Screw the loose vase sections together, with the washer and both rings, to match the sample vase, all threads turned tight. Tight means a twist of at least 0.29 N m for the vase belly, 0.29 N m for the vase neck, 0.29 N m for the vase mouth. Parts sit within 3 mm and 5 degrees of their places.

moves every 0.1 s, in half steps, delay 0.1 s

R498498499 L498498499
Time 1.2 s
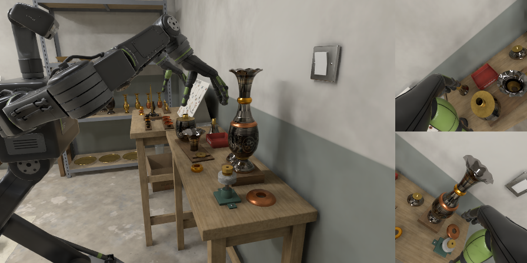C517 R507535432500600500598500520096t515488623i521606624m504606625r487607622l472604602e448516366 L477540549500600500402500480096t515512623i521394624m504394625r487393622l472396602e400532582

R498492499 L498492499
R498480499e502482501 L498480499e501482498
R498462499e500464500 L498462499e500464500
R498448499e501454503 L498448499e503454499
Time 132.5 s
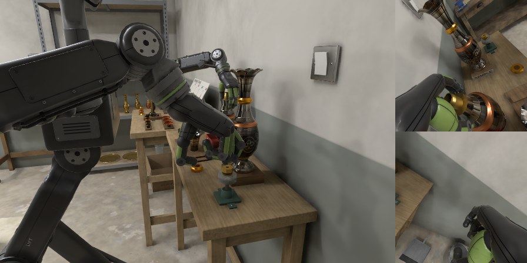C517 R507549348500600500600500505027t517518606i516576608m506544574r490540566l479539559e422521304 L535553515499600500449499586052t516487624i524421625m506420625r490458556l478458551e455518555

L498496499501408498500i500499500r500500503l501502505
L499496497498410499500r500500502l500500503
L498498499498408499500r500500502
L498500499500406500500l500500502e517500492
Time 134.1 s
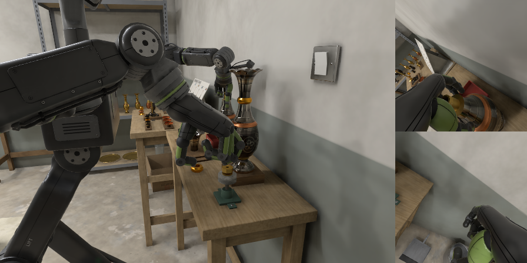C517 R506549348500600500600500505027t517518606i516576608m506544574r490540566l479539559e422521304 L535553515501600500487500401059t515490624i524416625m506416625r490460566l479461560e472503538

hold
Lt500492500i500507500m500507500
L496500500t500487500i500512500m500512500
L496502500502500501500i500512500m500512500
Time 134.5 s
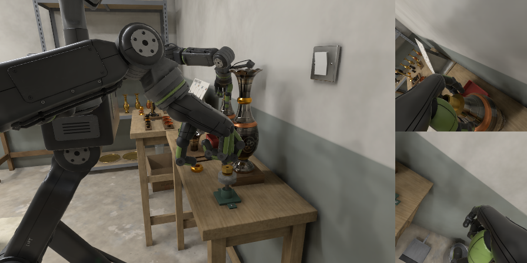C517 R507549348500600500600500505027t517518606i516576608m506544574r490540566l479539559e422521304 L535553514500600499487499401057t515489624i524417625m506417625r490460566l479461560e472503538

L496504500t500490500i500512500m500511500
L496506498500510500500t500497500i500501500m500501500
L498510499498542499500t501488498i499504499m500504498r500500498l500500498
L497512501498576499500t501479495i498507498m500507497r500500497l500500497
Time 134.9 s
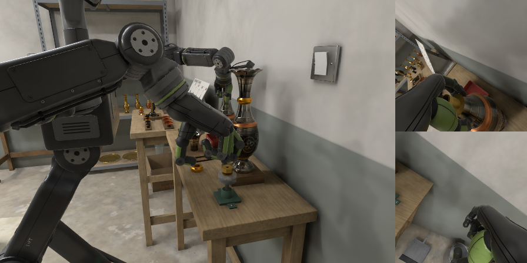C517 R506549348500600500600500505027t517518606i516576608m506544574r490540566l479539559e422521304 L535553514500600501485501401042t515483625i524426626m506426626r490460566l479461560e472503538

L495510502500592500500i499510498m500510497
L496510500499596502500t501478495i499512498m500512497r500500497l501500497
L497512501499596502500t501479495r500500497
L497512501497596501500l501499498
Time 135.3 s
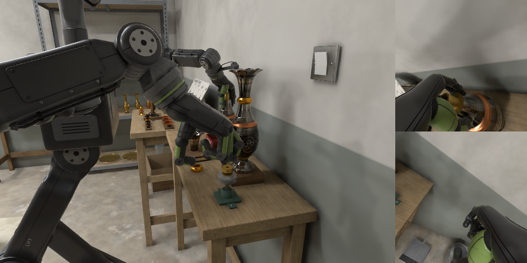C517 R506549348500600500600500505027t517518606i516576608m506544574r490540566l479539559e422521304 L535554514500600501431501428041t516481624i524425625m506424625r490460563l479461557e461505549

L497514501497594501500r500500497l500500498
L497516501497594501500
L497516501499594502500r500499497l500500498
L498516504499596502500
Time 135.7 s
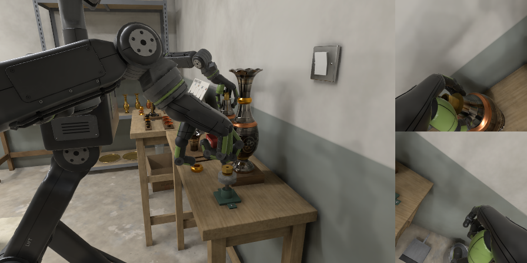C517 R506549348500600500600500505027t517518606i516576608m506544574r490540566l479539559e422521304 L535554514500600500401500488041t515481624i524426625m506425625r490460559l479461554e449509558

L498516504499596502500
L499516502499594502500r499499498l500499499
L499516502499594502500
L501518503499596502500
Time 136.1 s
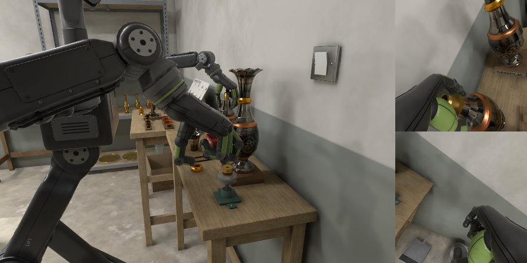C517 R506549348500600500600500505027t517518606i516576608m506544574r490540566l479539559e422521304 L534554514500600501416499555041t515482624i524426625m506425625r490459557l479460552e447514559

L501518503499596502500m500510498r500498499l500499499
L499518502499588502500
L499516502499556502500
L499516502499522502500
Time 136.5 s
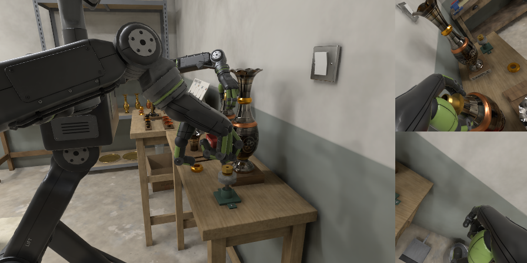C517 R506549348500600500600500505027t517518606i516576608m506544574r490540566l479539559e422521304 L534554514501600501469500595041t516482624i524426625m506426625r490457556l478459551e458518553

L499516502
hold
L501500503500500500500t500483497i499507499m500507499
L501502503t500494500i500503500m500502500
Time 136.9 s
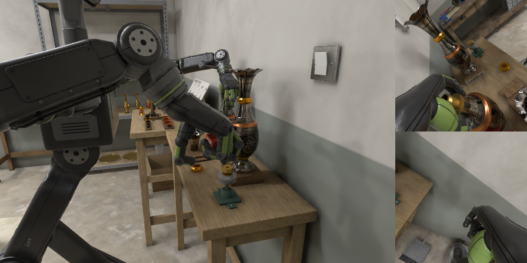C517 R506549348500600500600500505027t517518606i516576608m506544574r490540566l479539559e422521304 L534554514500600500478500597041t516482624i524426625m506426625r490457556l478459551e460518551

L502504501500502500500t500501500i500499500m500499500
L499498502t500503500i500497500m500497500
L499492502500494500500t499505500i500495500m500495500
L499492502500456500500t499508500i499490500m500491500r500502504l500500503
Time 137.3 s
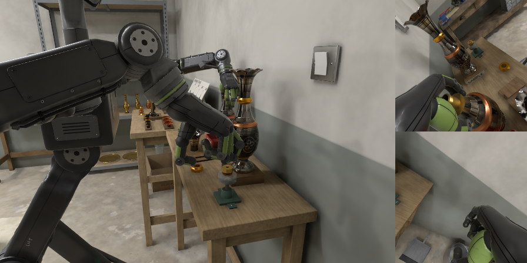C517 R506549348500600500600500505027t517518606i516576608m506544574r490540566l479539559e422521304 L535554514500600500479500598045t517484624i524425626m506424625r490457556l478459551e461518551

L498494504500416500500t499506500i500493500m500493500r500501504l500501503
L495496502500404500500t499503500r500502507l501502506e435484541
Re500500500 L496496500501406498500m501499500r500500504l500501503
L498496499501410498500r500500504l500500503
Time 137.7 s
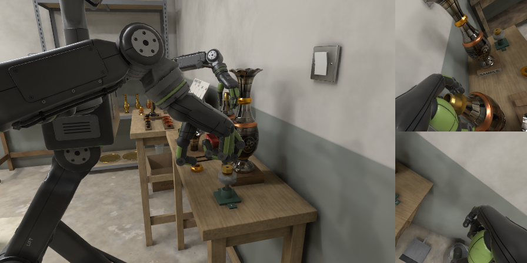C517 R506549348500600500600500505027t517518606i516576608m506544574r490540566l479539559e422521304 L535553515499600501435499576060t516491624i524416626m506416625r490458560l478460554e451516557

L498500499498410499500t500499500r500500502l500500502
L499496497498410499500r500500502
L498500499500406500500
L498498499500402500500r500500502l501500501
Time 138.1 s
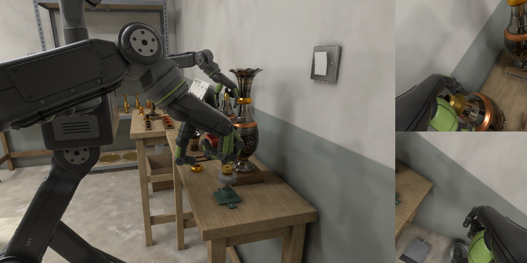C517 R506549348500600500600500505027t517518606i516576608m506544574r490540566l479539559e422521304 L535553514499600500402499519059t515490624i524416626m507416625r490459564l478460558e446512560

L500496500500398500500r500501501
L500498500502394501500r500501501
L500500500502392501500l500501501e577482443
L497500501502392501500
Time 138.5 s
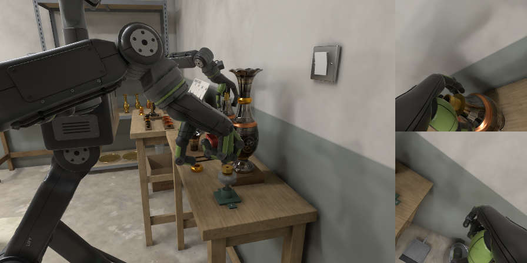C517 R506549348500600500600500505027t517518606i516576608m506544574r490540566l479539559e422521304 L535553514500600500415500447059t515490624i524416626m507416625r490459566l479460559e456510554

L497498501502392501500e573470428
L496498500501398503500e561448424
L497496501501434503500
Le514484478
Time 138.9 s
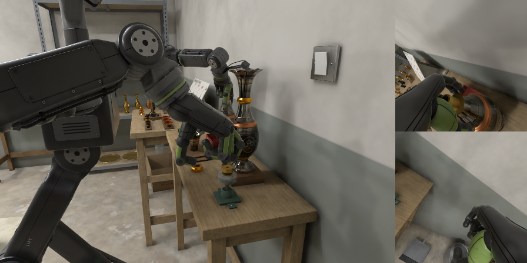C517 R507549348500600500600500505027t517518606i516576608m506544574r490540566l479539559e423521304 L535553514500600500476500403059t515490624i524416626m507416625r490460566l479461560e470503540

hold
L497498503500500500500
hold
Lt500494500i499506500m500506500
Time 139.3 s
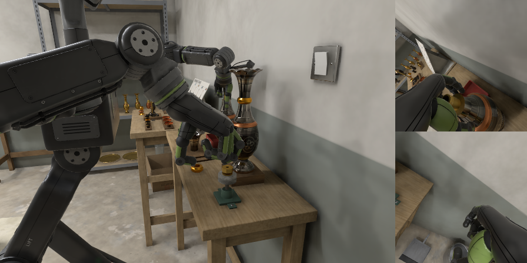C517 R506549348500600500600500505027t517518606i516576608m506544574r490540566l479539559e422521304 L535553514500600500487500401059t515490624i524416626m507416625r490460566l479461560e472501537

L496500500t500488500i499512500m500512500
L495502502t500488500i500512500m500512500
L494504504t500489500i500512500m500512500
L495506502498506499500t500498499i500502499m500501499
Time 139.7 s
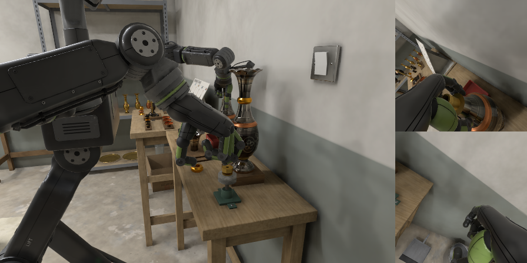C517 R507549348500600500600500505027t517518606i516576608m506544574r490540566l479539559e422521304 L535553514500600500487500401043t515482625i524425626m507424626r490460566l479461560e472501537

L496510500498538499500t500489498i499505499m499504498r500500498l500499498
L498512499500574500500t501480496i499508498m499507497r500500497l501500497
L496510500500592500500t500479495i499511498m500510497l501499497
L495510502499596502500t500478495i499512497m500511497r500500497l501499497
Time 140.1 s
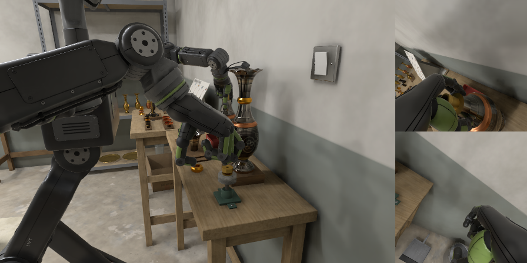C517 R507549348500600500600500505027t517518606i516576608m506544574r490540566l479539559e422521304 L535554514501600500461501408042t516482624i524425626m506425625r490460564l479461558e467501543

L495512502499596502500r500500497
L497512503499594502500i498512498l500500498
L495514502499594502500i498511498r500500497l500500498
L495514502497596501500
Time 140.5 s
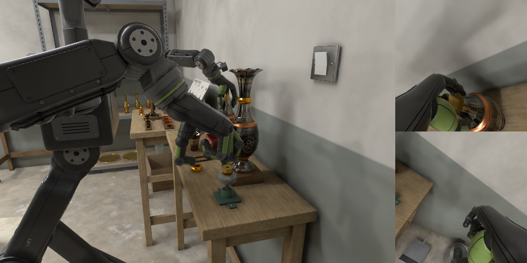C517 R506549348500600500600500505027t517518606i516576608m506544574r490540566l479539559e422521304 L535554514500600501411500454041t516481624i524426625m506425625r490460561l479460555e454505554

L497514503497596501500r500499497l500499498
L496516505499594502500
L498516505500594500500
L498516504499594502500r499499498l500499498
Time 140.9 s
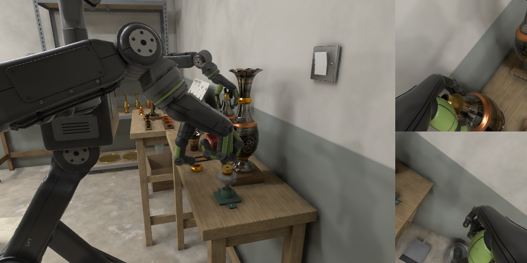C517 R506549348500600500600500505027t517518606i516576608m506544574r490540566l479539559e422521304 L534554514500600501402500521041t515481624i524426625m506425625r490459558l479459553e446510560

L498516504499594502500
L500516504499594502500
L500518504499596502500m501511498r500498499
L498518504499592502500
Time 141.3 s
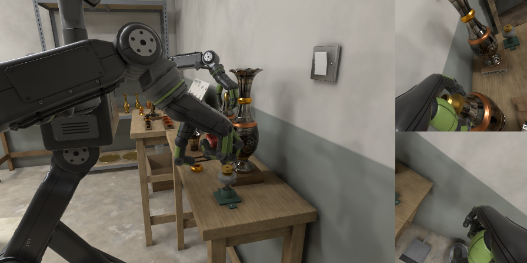C517 R506549348500600500600500505027t517518606i516576608m506544574r490540566l479539559e422521304 L534554514500600501438500579041t516482624i524426625m506425624r490458556l478458551e451515557

L498516504499560502500
L499516502499524502500
hold
hold
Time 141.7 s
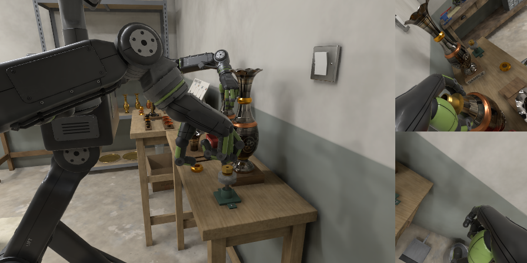C517 R506549348500600500600500505027t517518606i516576608m506544574r490540566l479539559e422521304 L534554514501600500477500597041t516482624i524426625m507425625r490457556l478458551e460517552

L501502503t500482497i499509499m500508498
Lt500493499i499503499m500503499
L501500503500502500500t500501500i500499500m500499500
L500494504500494500500t500503500i500497500m500497500
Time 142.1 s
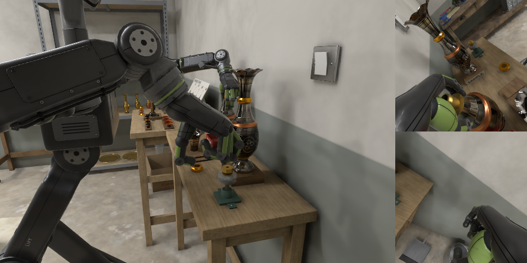C517 R506549348500600500600500505027t517518606i516576608m506544574r490540566l479539559e422521304 L535554514500600500478500598042t516482624i524426625m506425625r490457556l478458551e460517551

L500494504500454500500t500505500i500495500m500495500
L498496504500414500500t499508500i500491500m500492500r500501502l500501501
L495496502500402500500t499506500r500502506l501502505e433480540
L494494499501408498500i500496500r500502504l500502504
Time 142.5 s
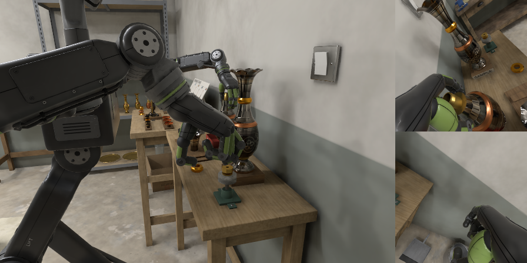C517 R507549348500600500600500505027t517518606i516576608m506544574r490540566l479539559e422521304 L535554515499600501448499586052t516487624i524420625m506420625r490457556l478458551e454516556

L496496498501412498500r500502507
L499498497498414499500l501502503
L499498497498414499500r500501505
L498498499500408500500t500499500r500500502l501501503
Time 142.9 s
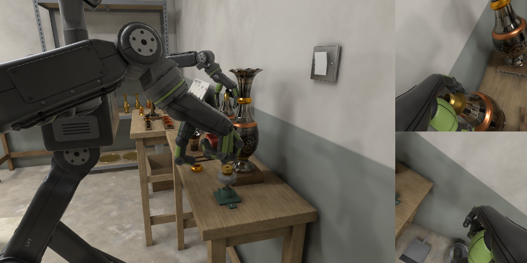C517 R506549348500600500600500505027t517518606i516576608m506544574r490540566l479539559e423522304 L535553515500600501407500535060t515491624i524416625m507416625r490460563l478461555e446511560

L500498500500402500500r500500501
L500498500500396500500r500500501
L500498500502392501500l500499501
L500498500502390501500
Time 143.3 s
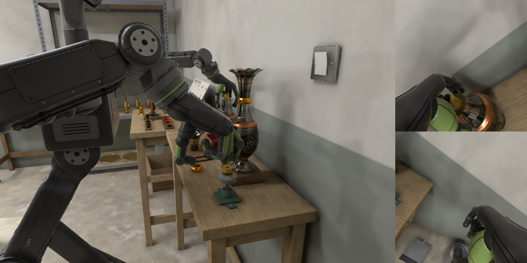C517 R506549348500600500600500505027t517518606i516576608m506544574r490540566l479539559e423522303 L535553515500600499406500466059t515490624i524416625m507416625r490460566l479462558e452508556

L497500501502388501500
L497500501501388503500l500500501e575476427
L496500498501390503500e565452420
L497496501502420501500e544456437
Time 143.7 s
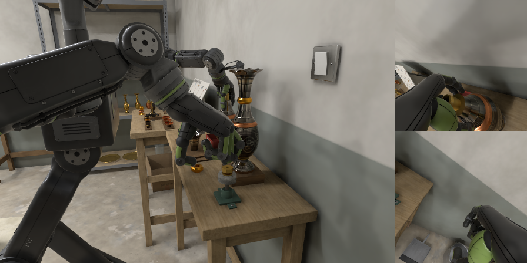C517 R507549348500600500600500505027t517518606i516576608m506544574r490540566l479539559e423522303 L535554515501600499461500408059t515490624i524416625m507416625r490460566l479461559e467505543

L497496501502464501500
L495498502
hold
hold
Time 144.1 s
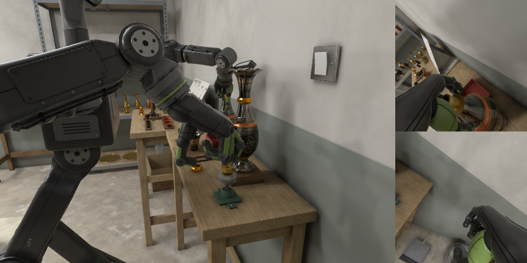C517 R507549348500600500600500505027t517518606i516576608m506544574r490540566l479539559e422521304 L535553514500600501496501400059t515490624i524416625m507416625r490460566l479461560e473499535

hold
hold
L497498503
hold
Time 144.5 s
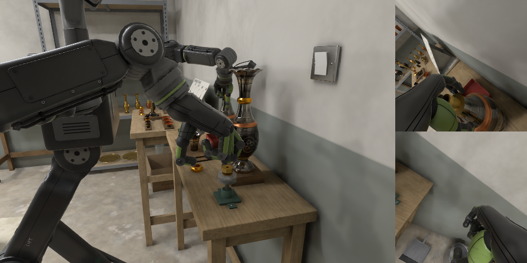C517 R507549348500600500600500505027t517518606i516576608m506544574r490540566l479539559e422521304 L535553514500600501495501400059t515490624i524416625m507416625r490460566l479461560e473499535

L497498503
hold
hold
Lt500491500i500509500m500508500
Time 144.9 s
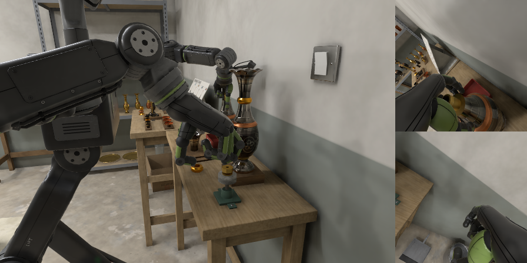C517 R506549348500600500600500505027t517518606i516576608m506544574r490540566l479539559e422521304 L535553515500600500495501400059t515490624i524416625m507416625r490460566l479461560e473499536

L497500501t500488500i500512500m500512500
L497502501498500499500t500488500i500512500m500512500
L497504501t500490500i500510500m500511500
L497508501499512502500t500496499i499502499m500501499r500500499
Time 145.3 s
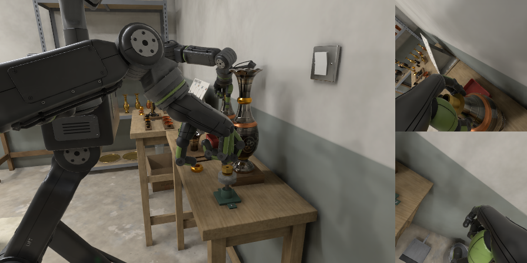C517 R507549348500600500600500505027t517518606i516576608m506544574r490540566l479539559e422521304 L535554515500600500495500400042t515483625i524426626m507425625r490460566l479461560e473499536

L497510501499546502500t501487498i498505499m500504499r500500497l501499498
L496512500498580499500t502478495i498508498m499507497
L496510500498596499500r500500497l501500497
L495510502500598500500t501478495i499512498m500511497r500500497l500500497
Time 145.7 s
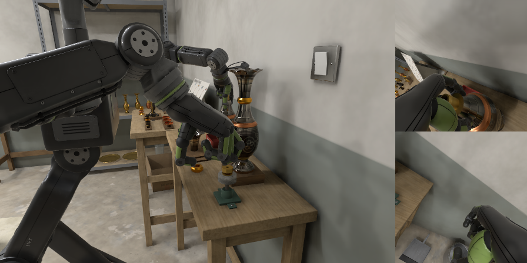C517 R506549348500600501600500505027t517518606i516576608m506544574r490540566l479539559e422521304 L535554514501600500457500410041t516481624i524425625m506424625r490460564l479460558e468500541

L497512503499598502500r500500497
L497514503499598502500r500500497l500500498
L497514503498598499500t500479496r500500497l500499498
L497514503498598499500
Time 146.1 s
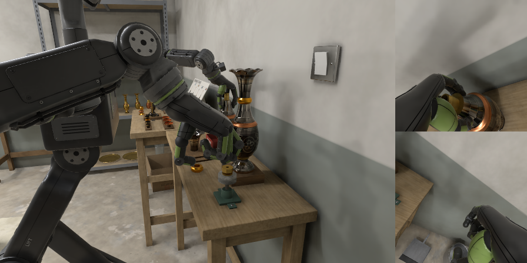C517 R506549348500600500600500505027t517518606i516576608m506544574r490540566l479539559e422521304 L535554514500600500408500460041t516481624i524426625m506425625r490460560l479461555e455503554

L497516503499598502500i499511498r500499497l500499498
L498516504499598502500
L498516505500598500500l500499498
L499518506498598499500
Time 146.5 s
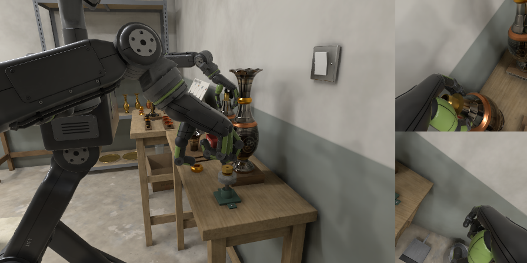C517 R506549348500600500600500505027t517518606i516576608m506544574r490540566l479539559e422521304 L535554514500600500405500530041t515482624i524426625m506425625r490459557l478459553e446508559

L500518504498598499500t500478495r499499499
L500518504500598500500
L500518504499598502500
L500518504499590502500r500498499
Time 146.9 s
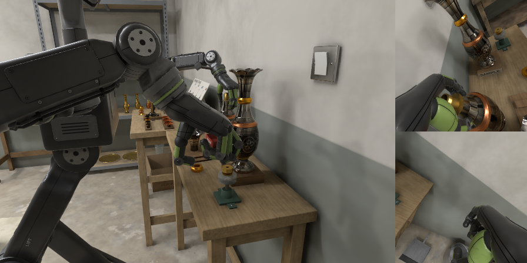C517 R506549348500600500600500505027t517518606i516576608m506544574r490540566l479539559e422521304 L534554514501600500447500585041t515482624i524426625m506425625r490459556l478459551e451514557

L501518503499554502500
L501518503500520500500
hold
hold
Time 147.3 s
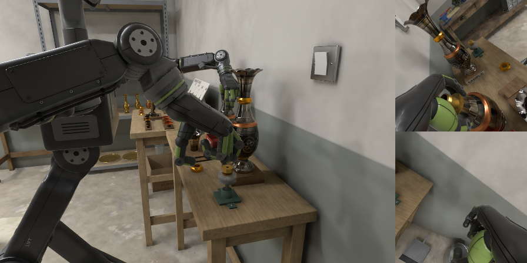C517 R506549348500600500600500505027t517518606i516576608m506544574r490540566l479539559e422521304 L534554514501600500478500598041t515482624i524426625m506425625r490457556l478459551e460516551

L503502503t500480496i498509498m500509498
Lt500491499i499504499m500504499
L503500503t500501500i500499500m500499500
L501494503499494502500t500503500i500498500m500497500
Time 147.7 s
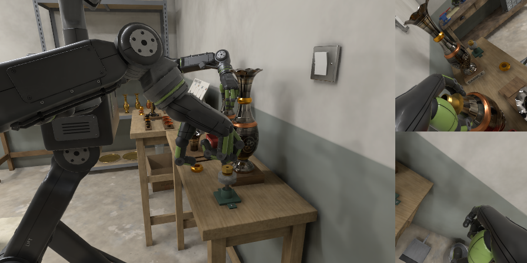C517 R506549348500600500600500505027t517518606i516576608m506544574r490540566l479539559e422521304 L535554514500600500478500598042t515482624i524426625m506425625r490457556l478459551e460516551

L499494502500460500500t500505500i500496500m500496500
L499496502500422500500t500508500i500491500m500492500r500501502l500501502
L495496502500406500500m500494500r500502506l500501503e435482541
Re500500500 L495496502500408500500t500504500r500501505l501503504
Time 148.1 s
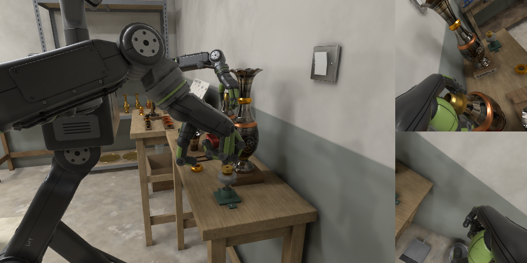C517 R507549348500600500600500505027t517518606i516576608m506544574r490540566l479539559e422521304 L535554515499600500443499582055t515489624i524419625m506418625r490458557l478459552e455516555

L496496500501410498500t500501500i499499500r500501503l501501505
L496500498500412500500r500500502
L499494497498414499500t500499500r500500502
L501498498500414500500r500500502l500500502
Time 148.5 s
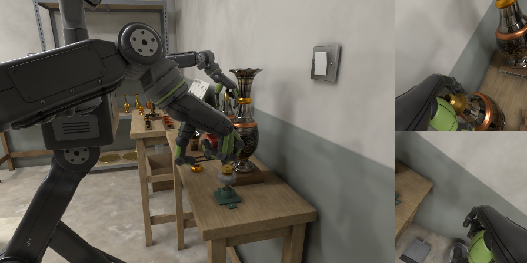C517 R506549348500600500600500505027t517518606i516576608m506544574r490540566l479539559e422521304 L535553515500600500405500530060t515491624i524416625m506416625r490459562l479461557e446511560

L500498500500412500500r500500502
L498500499500406500500r500500502
L499498502502400501500r500500502l500500501
L500498500502398501500
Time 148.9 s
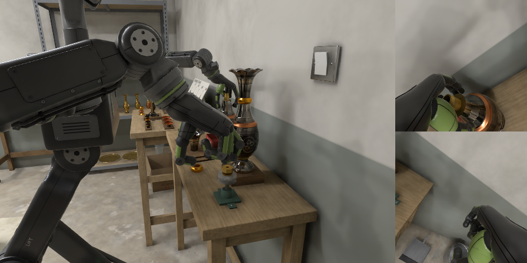C517 R506549348500600500600500505027t517518606i516576608m506544574r490540566l479539559e422521304 L535554515500600499406500465059t515490624i523416625m506416625r490459564l478461559e451508557

L500500500501398503500r500501501e569480446
L497500501501400503500r500501501
L497498501501400503500e564472432
L496500500501400503500e557450423
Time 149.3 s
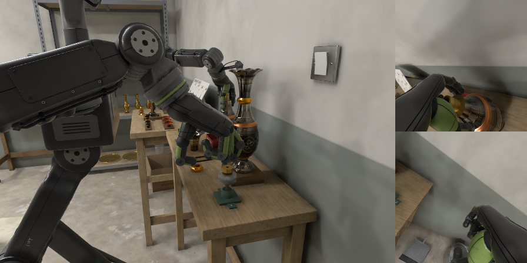C517 R507549348500600500600500505027t517518606i516576608m506544574r490540566l479539559e422521304 L535554515501600499455499411059t515490624i523416625m506416625r490460566l478461560e465504546

L496496500501412503500e546444424
L497496501502448501500
hold
hold
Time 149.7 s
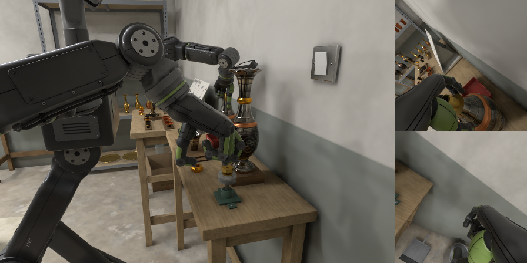C517 R507549348500600500600500505027t517518606i516576608m506544574r490540566l479539559e423522304 L535553514500600500504500400059t515490624i523416625m506416625r490460566l478461560e474496533

hold
L497498501
Lt500497500i500503500m500502500
L496498498t500488500i500512500m500512500
